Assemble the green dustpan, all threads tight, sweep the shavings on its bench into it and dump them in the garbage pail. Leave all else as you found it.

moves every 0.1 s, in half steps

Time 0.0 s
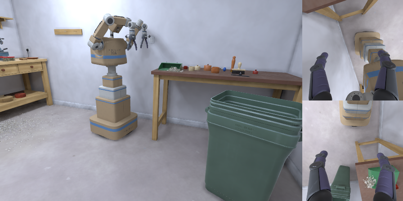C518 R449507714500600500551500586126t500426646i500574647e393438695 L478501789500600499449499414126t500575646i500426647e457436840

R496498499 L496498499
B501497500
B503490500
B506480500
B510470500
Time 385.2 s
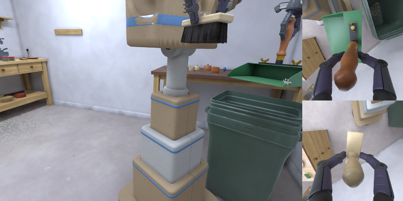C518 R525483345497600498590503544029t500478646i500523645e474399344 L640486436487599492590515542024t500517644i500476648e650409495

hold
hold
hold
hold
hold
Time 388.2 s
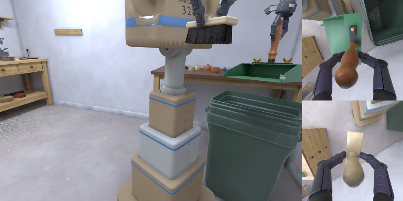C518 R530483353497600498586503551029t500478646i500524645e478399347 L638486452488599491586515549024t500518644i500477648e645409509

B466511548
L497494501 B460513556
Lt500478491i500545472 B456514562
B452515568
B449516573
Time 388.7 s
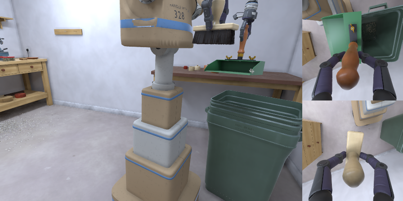C518 R542483378498600497572504569029t500478646i500524645e492399359 L624486499490599489572515567025t500519645i500478647e619409554

B446516577
B445517578
B444517580
B443517581
B444517579
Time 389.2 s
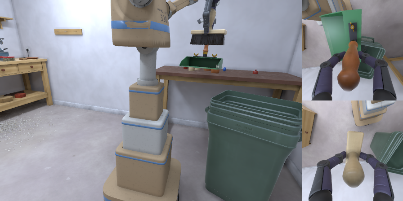C518 R548483413499600497548504588029t500478646i500524645e506399380 L590486554494599486549515586025t500519645i500478647e569409604

B447516575
B448516574
B453515567
B457514561
B461512556
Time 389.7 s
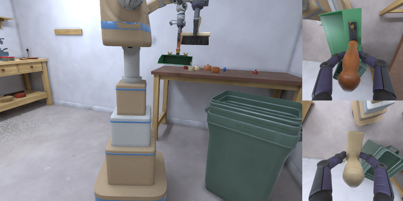C518 R544483444500600496524504597029t500478646i500524645e513399402 L549486590498599485525515596025t500519645i500478647e515409634

B467511547
Ri500461480 B471510540
L499494497499500502500 B478507531
B485505522
B492503512
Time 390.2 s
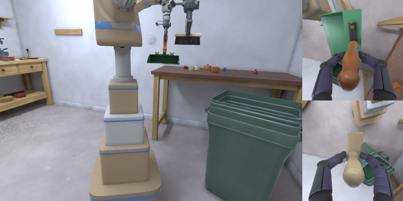C518 R540483457500600496512504599029t500478646i500524645e514399413 L527486603499599485513515598025t500520645i500478647e484409643

L499492497500500500500 B499501506
B507500509
B516499520
B524499531
B530500540
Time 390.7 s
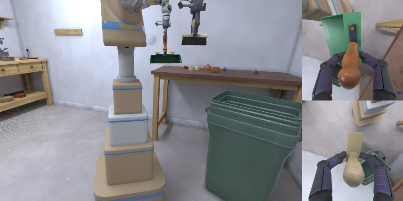C518 R552483465500600497504503600029t500478646i500524645e526399418 L528485609500599486506514599025t500520645i500478647e481409646

B536501548
L496494500498500499500 B539500553
B540500555
B540501555
B537501551
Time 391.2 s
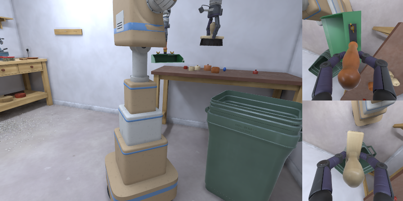C518 R582483490501600497484503599029t500478646i500524645e565399439 L529486627503599486486515598025t500520645i500478647e475409653

B534500546
B529500540
B522500530
B514500519
B506500508
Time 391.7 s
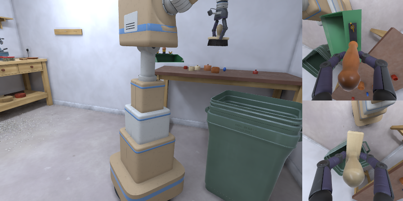C518 R596483508501600497473504596029t500478646i500524645e588399456 L528486638505599486474515596025t500520645i500478647e471409658

B505500507
Li500544471 B511500515
B519500526
B526500535
B532500544
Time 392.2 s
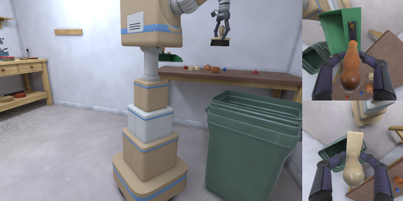C518 R606483522502600497464503593029t500478646i500524645e600399469 L526486645506599487466515593025t500520646i500479647e469409660

B537500550
B539500553
L495492496 B540500555
B540501554
B537501549
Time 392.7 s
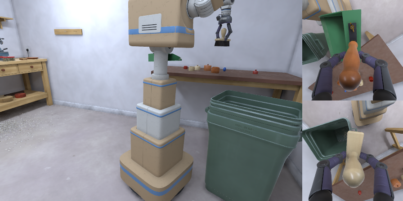C518 R623483557502600497446503584029t500478646i500524645e628399503 L520485661509599488448515584025t500520646i500479647e461409664

Rt500530486i500461481 B532500543
B525500535
B520500527
B511500515
B505500507
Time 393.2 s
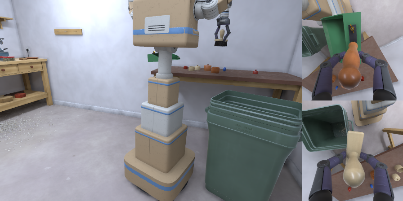C518 R629483576503600497438504578029t500478646i500524645e641399525 L516486669510599489440515578025t500520646i500479647e455409666

B506500508
B513499517
B521499528
B528500538
B534501545
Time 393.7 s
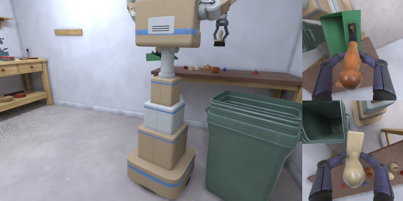C518 R633483594503600498431503572029t500478646i500524645e648399543 L511486676511599490432515572025t500520646i500479647e453409667

B538501550
B539500553
B539500554
B538501552
B537501549
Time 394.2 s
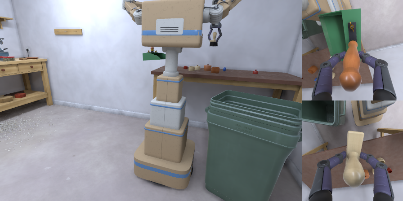C518 R635483633503600499418503557029t500478646i500524645e660399585 L499485689513599493419515557025t500520646i500479647e443409668

B531500541
B525500533
B519500525
B511500514
hold
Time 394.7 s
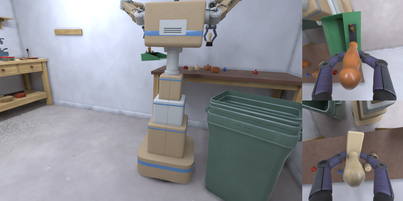C518 R633483652503600499413504549029t500478646i500524645e663399610 L493486695513599494414515549025t500520646i500479647e438409669

hold
hold
hold
hold
hold
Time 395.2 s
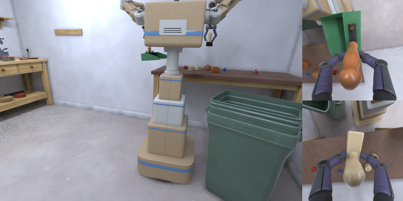C518 R633483652503600499413503549029t500478646i500524645e663399610 L493486695513599494414515549025t500520646i500479647e439409669

hold
hold
hold
hold
hold
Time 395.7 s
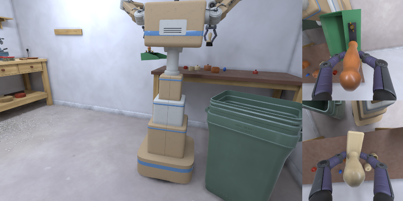C518 R633483651503600499413503549029t500478646i500524645e663399610 L493486694513599494414515549025t500520646i500479647e438409669

hold
hold
hold
hold
hold
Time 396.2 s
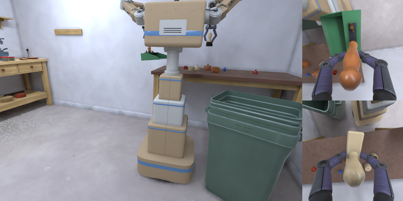C518 R633483651503600499413503549029t500478646i500524645e663399610 L493486694513599494414515549025t500520646i500479647e438409669

hold
hold
hold
hold
hold
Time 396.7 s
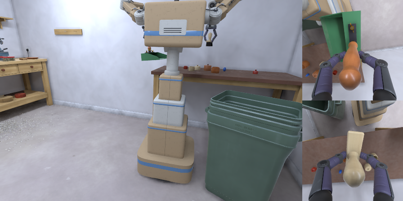C518 R633483651503600499413503549029t500478646i500524645e663399610 L493486695513599494414515549025t500520646i500479647e438409669

B501499500
B506494501
B515485502
Lt500477490i500544470 B524475502
B531467503
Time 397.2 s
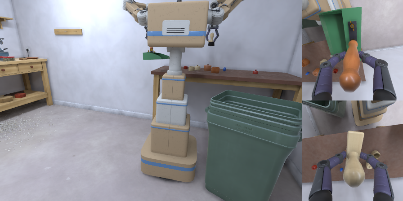C518 R641483657504600499412504548029t500478646i500524645e671399615 L501486700513599494414515549025t500520646i500479647e446409673

B535463503
B537462503
B535464503
B530469503
B521478502
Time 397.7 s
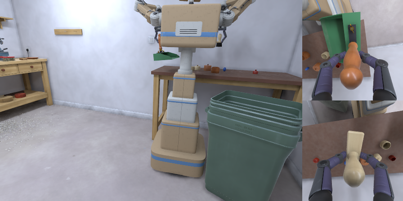C518 R665483672503600499412503547029t500478646i500524645e693399629 L524486712513599494413514548025t500521646i500479646e467409685

B512488501
hold
Rt500530485i500461482
hold
hold
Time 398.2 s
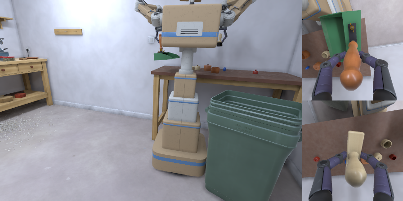C518 R665483672503600499412504547029t500479645i500525646e697399632 L524485713514599494413515548025t500521646i500480646e471409686

hold
Rt500528486i500459480
hold
hold
hold
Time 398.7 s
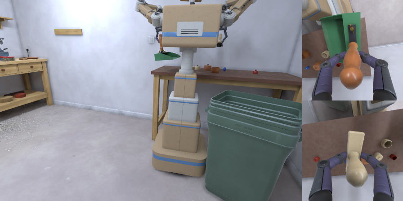C518 R666483673503600499412503547029t500479645i500525646e697399632 L525486713513599494413515548025t500521646i500480646e471409687

hold
hold
R524518498499480502500 L521504508502504501500e529494515
R552540498497458501500 L544516518505508504500e557490530
R577558500497442503500 L566526529505512508500e581494540
